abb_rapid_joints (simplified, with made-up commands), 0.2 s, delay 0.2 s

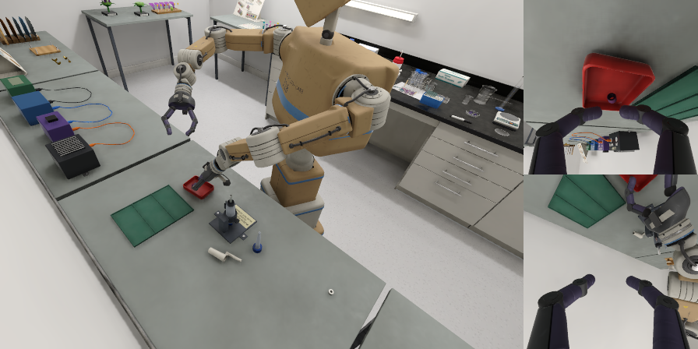R joints 83 37 -93 91 -25 12 -15, 503 -43 279, 26 83 -50, -95 30 0, 46, tips 0 -32 146, 0 31 146. L joints 75 1 -123 76 -21 -30 29, 464 -21 37, 49 -37 -79, 60 80 0, 22, tips 0 20 129, 0 -19 130. Torso joints 582. Base. Camera 541 752 808, -31 -66 -68, -93 35 9
T_ROB_R: MoveAbsJ [83.2,36.8,-92.8,91.3,-25.4,12.4,-14.7], v10, fine, tool0;
T_ROB_R: g_MoveTo 45.6;
T_ROB_R: Set_thumb [0.0,-31.5,146.1];
T_ROB_R: Set_index [0.0,30.7,146.4];
T_ROB_L: MoveAbsJ [74.8,0.7,-123.3,76.1,-21.3,-30.2,29.2], v10, fine, tool0;
T_ROB_L: g_MoveTo 22.1;
T_ROB_L: Set_thumb [0.0,19.7,129.5];
T_ROB_L: Set_index [0.0,-19.0,130.3];
Set_torso [582.3];
Set_base [0.0,0.0,0.0];

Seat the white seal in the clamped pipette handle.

T_ROB_R: MoveAbsJ [83.3,36.8,-92.8,91.4,-25.4,12.3,-14.7], v10, fine, tool0;
T_ROB_R: g_MoveTo 45.8;
T_ROB_R: Set_thumb [0.0,-31.3,145.5];
T_ROB_R: Set_index [0.0,30.1,146.5];
T_ROB_L: MoveAbsJ [86.9,5.1,-113.2,93.4,-41.3,-34.4,45.6], v400, fine, tool0;
T_ROB_L: g_MoveTo 21.6;
T_ROB_L: Set_thumb [0.0,19.6,129.5];
T_ROB_L: Set_index [0.0,-18.5,130.3];
Set_base [0.0,-0.1,0.0];
